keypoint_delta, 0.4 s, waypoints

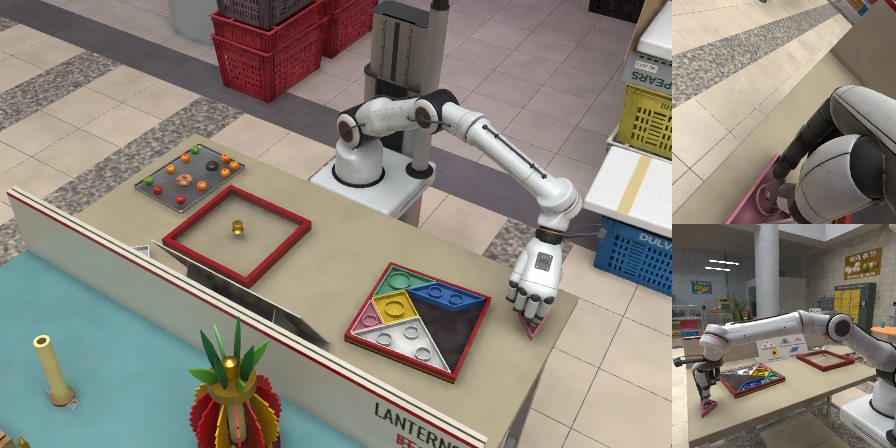R 513 1309 1171, 0 100 1, -37 1 -93, 0, tips 21 54 176, 23 80 178, 9 62 105, -14 57 94, -30 56 85. Base. Camera 1348, 2 66 75, 100 -2 0

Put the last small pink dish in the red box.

R500516500502500503498500495t500500500i500500500m500500499r500500500l500500500 B500500500
